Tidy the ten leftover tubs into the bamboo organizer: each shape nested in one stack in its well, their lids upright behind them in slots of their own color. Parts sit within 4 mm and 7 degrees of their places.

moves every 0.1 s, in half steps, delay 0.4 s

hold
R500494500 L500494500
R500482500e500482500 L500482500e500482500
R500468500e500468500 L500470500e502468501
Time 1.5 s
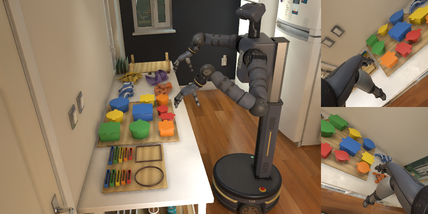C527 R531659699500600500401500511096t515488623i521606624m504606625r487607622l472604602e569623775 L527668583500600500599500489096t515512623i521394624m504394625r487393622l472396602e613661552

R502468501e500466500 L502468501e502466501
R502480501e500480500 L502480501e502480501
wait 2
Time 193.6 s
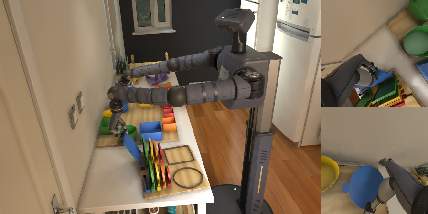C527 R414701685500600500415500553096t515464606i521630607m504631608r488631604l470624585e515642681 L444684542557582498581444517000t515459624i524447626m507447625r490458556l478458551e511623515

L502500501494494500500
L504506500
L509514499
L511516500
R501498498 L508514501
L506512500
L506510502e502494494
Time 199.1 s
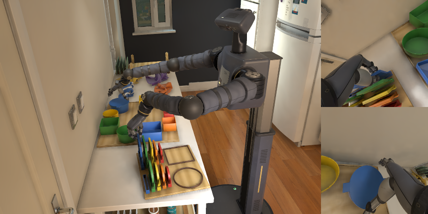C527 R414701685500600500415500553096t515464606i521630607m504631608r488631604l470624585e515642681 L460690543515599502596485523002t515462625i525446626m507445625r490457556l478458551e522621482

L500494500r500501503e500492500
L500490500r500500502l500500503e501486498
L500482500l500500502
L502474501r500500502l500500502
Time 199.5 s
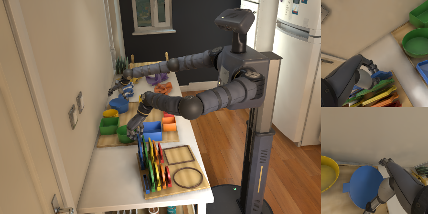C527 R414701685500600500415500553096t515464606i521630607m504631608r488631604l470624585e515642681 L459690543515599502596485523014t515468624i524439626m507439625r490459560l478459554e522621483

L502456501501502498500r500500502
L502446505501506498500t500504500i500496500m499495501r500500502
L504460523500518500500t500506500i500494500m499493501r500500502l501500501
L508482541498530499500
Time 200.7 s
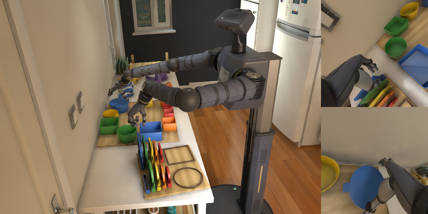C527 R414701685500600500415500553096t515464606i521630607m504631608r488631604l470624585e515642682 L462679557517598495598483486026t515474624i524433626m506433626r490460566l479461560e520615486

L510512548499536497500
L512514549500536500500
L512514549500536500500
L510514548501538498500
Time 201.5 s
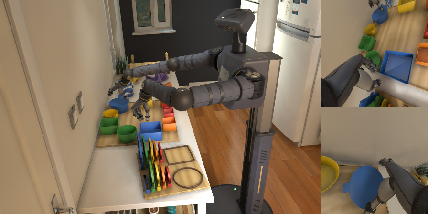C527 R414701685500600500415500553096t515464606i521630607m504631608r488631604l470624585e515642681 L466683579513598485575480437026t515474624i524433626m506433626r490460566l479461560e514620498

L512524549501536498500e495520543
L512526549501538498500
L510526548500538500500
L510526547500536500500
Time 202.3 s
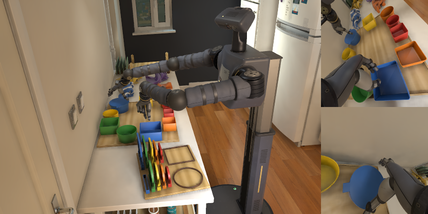C527 R414701685500600500415500553096t515464606i521630607m504631608r488631604l470624585e514641681 L470694600505598479529478407026t515474624i524433626m506433626r490460566l479461560e511629517

L503506510
hold
hold
hold
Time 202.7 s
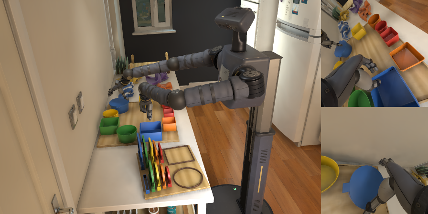C527 R414701685500600500415500553096t515464606i521630607m504631608r488631604l470624585e514641681 L472698608502597478507478403026t515474624i524433626m506433626r490460566l479461560e511634528

hold
hold
hold
L498500499
hold
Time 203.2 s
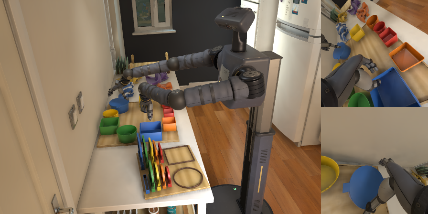C527 R414701685500600500415500553096t515464606i521630607m504631608r488631604l470624585e514641681 L472699609502597478505478403026t515474624i524433626m506433626r490460566l479461560e512635530

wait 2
L503514499
L503530499500502500500
L500538500
L500538500
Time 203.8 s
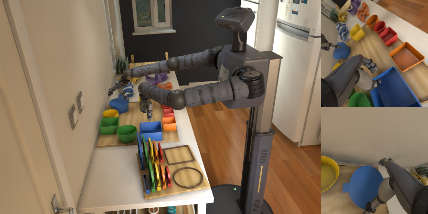C527 R414701685500600500415500553096t515464606i521630607m504631608r488631604l470624585e514641681 L472699609501597478505478403026t515474624i524433626m506433626r490460566l479461560e512635530

L502534501
L502528501
L500514500
hold
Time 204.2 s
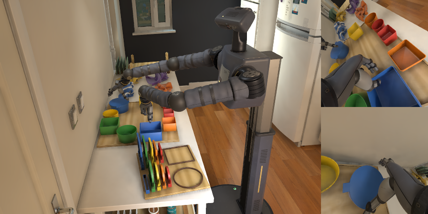C527 R414701685500600500415500553096t515464606i521630607m504631608r488631604l470624585e514641681 L472704609501597478505478403026t515474624i524433626m506433626r490460566l479461560e512638531

L500500500
Lt500495500i500506500m500506500
hold
Lt500495500i500506500m500506500
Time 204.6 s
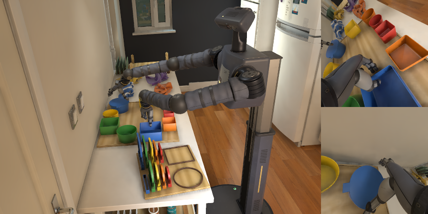C527 R414701685500600500415500553096t515464606i521630607m504631608r488631604l470624585e514641681 L472710609501597478505478403026t515474624i524433626m506433626r490460566l479461560e514641533

Lt500496500i500506500m500506500
Lt500496500i500506500m500506500
Lt500496500i500507500m500506500
Lt499496500i500507500m500506500
Lt499495500i500506499m500506499
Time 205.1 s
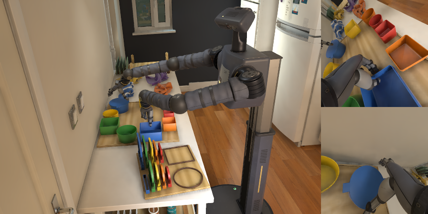C527 R414701685500600500415500553096t515464606i521630607m504631608r488631604l470624585e514641681 L472710609501597478505478403016t515469624i524439626m506438626r490460566l479461560e514641533

Lt500495500i500502499m500501499
Lt500495500i499501499m500500499
L501500496t502484494i497511496m499508496r500500499l500499499
Lt504470485i494520492m499517491r500500497l500500497
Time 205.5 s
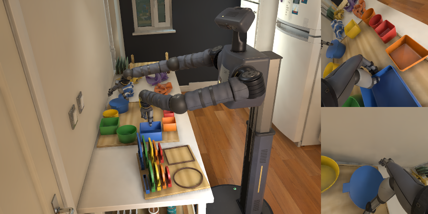C527 R414701685500600500415500553096t515464606i521630607m504631608r488631604l470624585e514641681 L472710609501597478505478403005t515465624i524445626m506445626r490460566l479461560e514641533

Lt506460474i492527487m498523486
Lr500500497l501500497
Lt506459474i491523488m500519488r500500497l501499497
Lr500500497
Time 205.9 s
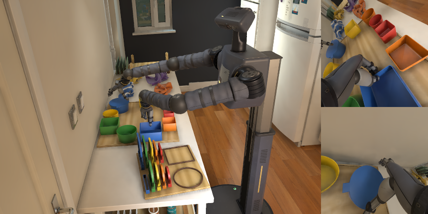C527 R414701685500600500415500553096t515464606i521630607m504631608r488631604l470624585e514641681 L472710609501597478505478403000t515461625i524446626m506446625r490460566l479461560e514641533

Lr500500497l500500498
Lr500500497l500500498
hold
Lr500499498l500499498
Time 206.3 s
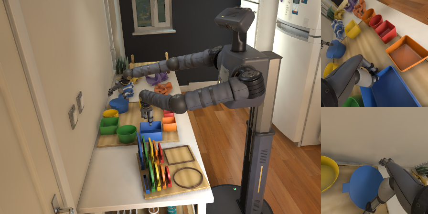C527 R414701685500600500415500553096t515464606i521630607m504631608r488631604l470624585e514641681 L472710610501598478505478403000t515461624i525449626m506449625r490460562l479461556e514641532

hold
R501506498 L500484496
R499520497 L499458497i493524487r499499499l500499499
R499530497 L499434497e490460488
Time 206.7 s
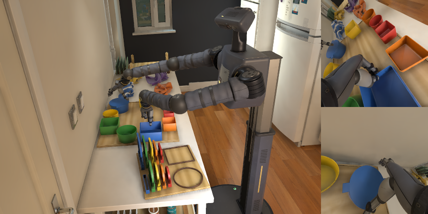C527 R414701685500600500415500553096t515464606i521630607m504631608r488631604l470624585e514641681 L472710610501598478505478403000t515461624i524449626m505449625r491460558l479460553e514641532

R501532498 L502422501e490452488
R502532501 L516426491r500499499l500499499e489454472
R502528501 L542442473499496502500e493466440
R501518498 L568468455499494504500e498476418
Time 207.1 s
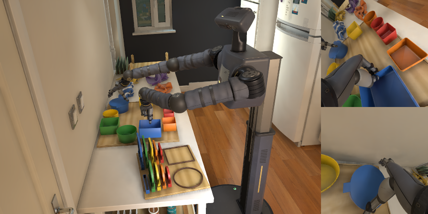C527 R413704685500600500415500553096t515464606i521630607m504631608r488631604l470624585e514642680 L472704609501598478505478403000t514460624i524449626m505449625r490459557l479459552e513640531

R501506498 L583490443499494504500e505484412
Ri500491507m500491507r500492507l502492509 L586506436499494502500e511486408
Ri500488510m500488510r500488510l502489511 L582512430499494502500
Ri500488509m500488509r500488510l502493507 L572510422499494502500
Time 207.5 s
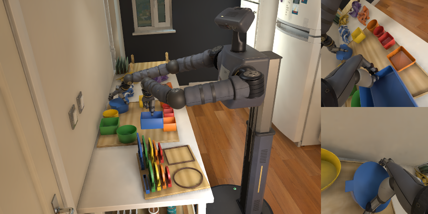C527 R414710685500600499415501553096t515463606i521630607m504631608r488631604l470624585e514644678 L478690605500597478507478403000t514460624i524449626m505449625r490458556l478458551e511630524

Rt500503503i500501499m500502498r500497502l500501499 L559510411499494504500
Rt500506505i499500498 L547512402499494504500
L536510398499494502500
Rr500499500 L526514401497494501500e554496413
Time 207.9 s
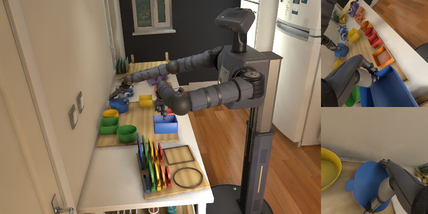C527 R414710685501600499415501553096t515463606i521625612m504623615r488622612l472615595e513645677 L496691591498597478512478403000t514460624i524449626m505449625r490458556l478458551e513627504

Rt500504502i500498501m500499500r500498501 L521522410497494501500e554496424
L516532435497496501500
Rt500503502 L507542470
L500534496
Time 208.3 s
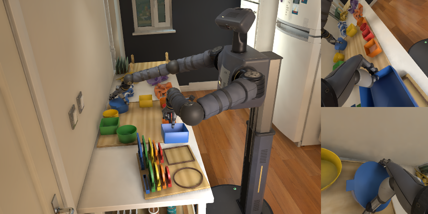C527 R414710685501600499415501553096t515465608i521626610m504626612r487622612l472618592e513645677 L506694569496597478517479404000t514460624i524449626m505449625r490458556l478458551e522628482

Rr501498501 L497516503
hold
hold
R521506484t499503502r500498501 L500506500504498500500
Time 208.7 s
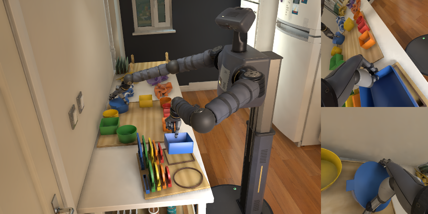C527 R414710685501600499415501553096t515465607i521626610m504626612r487621612l472618592e513645677 L509701558496597477520478405000t514460624i524449626m505449625r490458556l478458551e531629471

R543506465 L500512500511496500500
R562506453r500497502 L500512500513498500500
R571506446t500502501 L500510500508498501500
R575506442 L500512500504498500500
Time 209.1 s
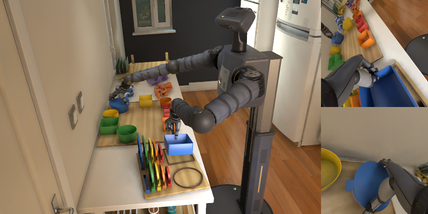C527 R414710684501600499415501553096t515464607i521626610m504625612r488621612l471618592e513645677 L509702558496597477520478405000t514460624i524449626m505449625r490458556l478458551e531630471

R573506442r501498501 L501516503
R572506444t501503502e531498531 L501514503
R575506442i499499501e525498524 L502506505
R575506442e523502519 L503502503502500501500
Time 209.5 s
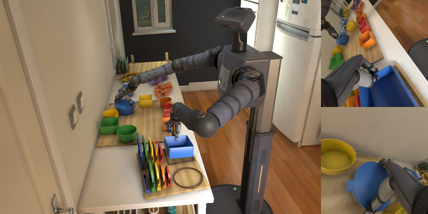C527 R427710674500600500415500553096t514464607i521626610m504626612r487621613l472618592e522646688 L509705558496599484522485404000t514460624i524449626m505449625r490458556l478458551e534633468

R574506440r500498501 L502502501503500499500
R567506433 L499504497506500496500
R559506428t500502502 L497504497509500493500t506460475m499518489r500499500
R548506422 L496504494509500493500
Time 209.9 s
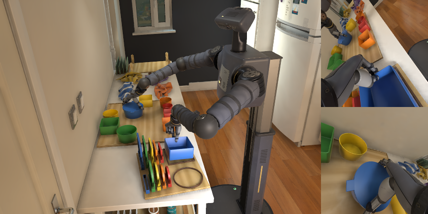C527 R442710662500600500415500553096t515464606i521626610m504625612r488621613l472618592e528646695 L509708559497599485522486404000t514460624i524449626m505449625r490458556l478458551e534635469

R540506415 L496504494508500495500
R535506413502500501500e470522459 L495504496508500495500
R531506411t500502501 L496504494506500496500
R529506411 L497502497503500497500
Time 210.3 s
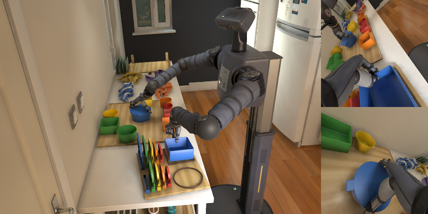C527 R456710648500600499415500553096t515464607i520626610m504625612r487621613l472618592e530648695 L509708559500600490522490403000t514460624i524449626m506449625r490458556l478458551e536635467

R529506411i500499501 L499502497t504469484i495518491m499514492
R531506411 L498502499501500498500t501488496i498506498m500505498
R531506411e472522436 Lt500501500i500499500m500499500
R529506411e472520432 Lt500502500i500498500m500498500
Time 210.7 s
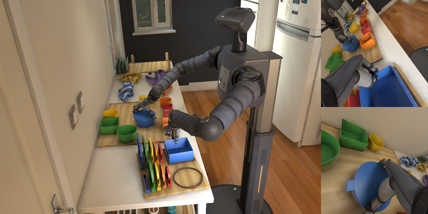C527 R462710629500600500415500553096t514464606i520626610m504625612r487621613l472618592e525653687 L508709558503600495522495402000t514460624i524449626m506448625r490457556l478458551e538636466

R528506414e477522430 Lt500503500i500494501m500497500
R523504427t502502501e483520438 Lt500503500i500495500m500496500
R518506440t502502502e487514448 L500498500t501511500i500487499m500488500r500501502l500502503
R512506455i500499500 L500484500t501508500i500490499m500490500r500502506l500501503
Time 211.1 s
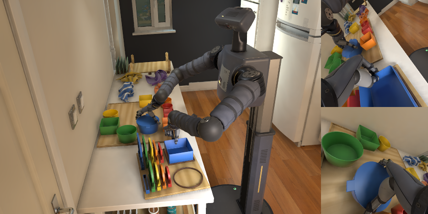C527 R469710610500600500415501553096t514464606i521627610m504625612r487621613l472618592e519658675 L508709558504600496521495402000t514462624i524448626m506447626r490457556l478458551e538636466

R506504466t501506505i500497502r501500500 L500466500t501505500i500493499r500501505l501502506
R503504480t501505504 L500456500i500498500r500501503l500501503
Rr500499500 L500454500r500500502l501502503e501474492
Rt501504503 L498462499r500500502l501501503e498472495
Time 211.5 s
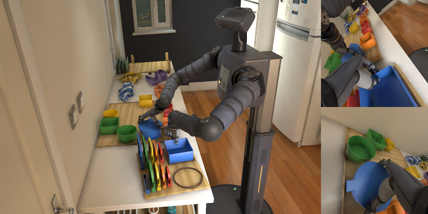C527 R473710596500600500415501553096t514463606i521627610m504625612r487621613l472618592e515662662 L508709558505600496521495402015t515469624i524439626m506439625r490458557l478459552e538636466

Rr500498501 L500472500r500500502e499482497
Rt500503502 L500486500r500500502
Lr500500502l500500501
hold
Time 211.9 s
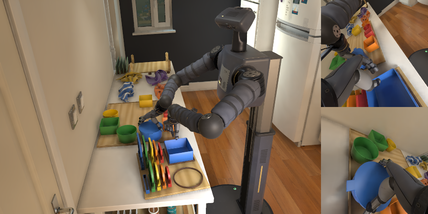C527 R473710592501600499415501553096t514464607i521626610m504626612r487622612l472618592e514662658 L508700558504600496521495402022t515472624i524435625m506435625r490459562l478461557e538632464

hold
Lr500501501
hold
hold
L499500502
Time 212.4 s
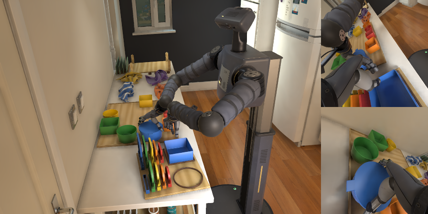C527 R473710592500600499415501553096t514464607i521626610m504626612r487621613l472618592e514663658 L508697558504600496522495402022t515472624i524435625m506435625r490459565l479461559e538630464

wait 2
Rt501502502m500499501r501498501
hold
R500500500500500500500
hold
Rt500503502i500496503m500497502r500497501l500499501
hold
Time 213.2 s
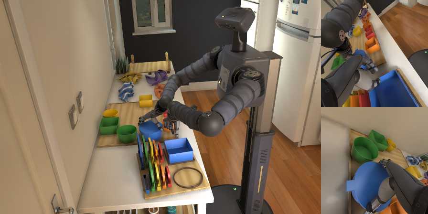C527 R473710592500600499415501553096t514464607i521626610m504625612r487621613l472618592e514663658 L508697558504600496521495402022t515472624i524435625m506435625r490460566l479461559e538630464

R500500500500500500500
Rm500499500r501498501
Rt500504503i499496502m501498501l500499501
hold
Rt500503502i500497501m500499500r501499501 L498500499500498500500t500505500i500495500m500494500
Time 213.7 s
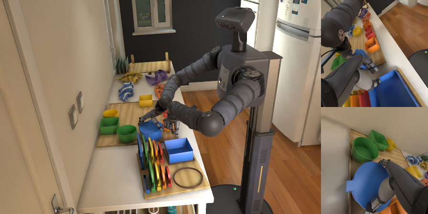C527 R473710592501600499415501553096t515464607i521626611m504624613r487620613l472617593e514663658 L508697558505600496521495402022t515472624i524435625m506435625r490460566l479461559e538630464

R503504499502500501500t500501500i500499500r500499500l500501500 L493500502500490500500t500506500i500494500
R503508499503500503500t500499499i500501499m500501499r500501499l500502498 L485500505501480503500
Rt500498498i500503498m500503498r500502498l500503497 L480502508501472503500
R500500500i500504497m500504497r500504497l499504496 L478502509500466500500
R499478502r500503498 L475502510500464500500
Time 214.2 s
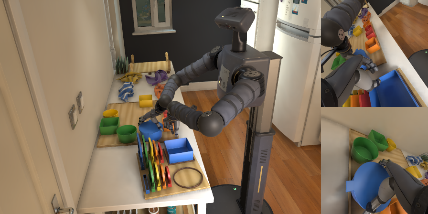C527 R473710592501600499415501553096t515465607i521625611m504624613r487620613l472616593e514662658 L508697558505600496523495403026t515474624i524432625m506432625r490460566l479461559e538630464

R499454504498502499500t500505505i500493505m500495504r501495504l500494505 L473502509499464502500
R498448516489506494500t500513510i500487510m500488509r501489508l500488510 L475500510499464504500
R498456529481512489500i500487510m500488509r500488508l500488509 L477500511499464502500
R496470539475516486500t500511507i500488508m500488508r500488507l500489507 L475500510501464503500
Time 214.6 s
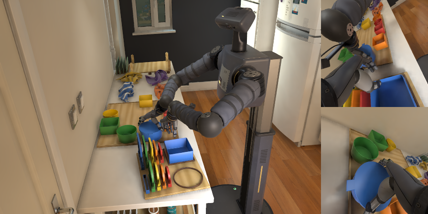C527 R473710592500600500415500553096t515463605i521628609m504627611r487623611l472618591e514663658 L503698560505600497544495410034t515477624i524429625m506429625r490460566l479461559e537631465

R495482543472516483500t501507504i500487507m500488507r500488504l501489506 L475502510499464502500
R497488544472516483500t500505503i500488506m500488505r500488503l500493504e523494553 L475502510499464502500e483514522
R497488542472516483500t500505503i500489504m500488503r500490501l500496502 L475502510499464502500
R497486542472516483500t500506504i500490502m500489501r500487500l500498501 L475502510499464502500
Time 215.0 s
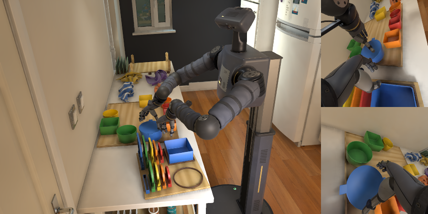C527 R473700596506599489419511558096t515474614i521617618m504617619r487613618l472606601e514660662 L498698562504600498566496425034t515478624i524429625m506429625r490460566l479461559e535635468

R497488542472516483500t500508504i500491501m500487500r500488500l500493503 L477502511499464502500
R496490539471516485500i500486500m500488500r500488500 L475502510499464502500
R497494537471516485500t500511503i500487500m500488500r500488500l500492503 L475502510499464502500
R498500533472516483500t500509502i500488500m500488500r500488500l500489501 L475500510499464502500
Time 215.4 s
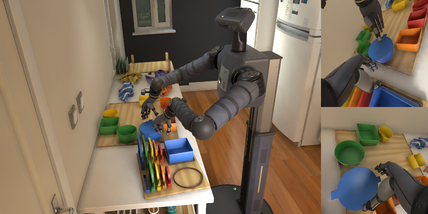C527 R473696604515593468429533562096t515481619i521602625m504602625r488599622l472597606e519660673 L492698564503600499584497446034t515478624i524429625m506429625r490460566l479461559e532638472

R498504529472516483500t500512501i500487500m500488500r500488500l500488500 L475502510499466502500e480510535
R497508525472516483500t500514500i500488500m500488500r500488500l500490499 L475502510499466502500e480508537
R499510521472516483500t500513500i500488500m500488500r500489500l500490500 L475502510499464502500e482510538
R499512521472518483500t500513500i500488500m500488500r500495500l500489500 L477502511499464502500
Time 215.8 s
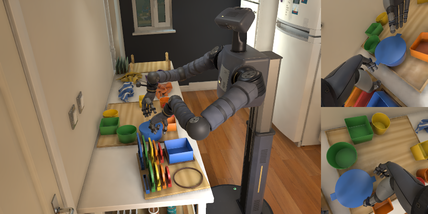C527 R472694612521582446442555561080t515492623i521586625m504587625r488583622l472589609e526660683 L487699566502600500596498471034t515478624i524429625m506429625r490460566l479461559e528643479

R499512521474518484500t500513500i500495500m500495500r500496500l500494500 L475500510499464502500
R501512522474516484500t500513500i500495500m500495500l500495500 L478502509499466502500
R501512520471516485500t500512500m500498500l500498500 L480502508499468502500
R499512519471516485500t500511500 L483500506499476502500
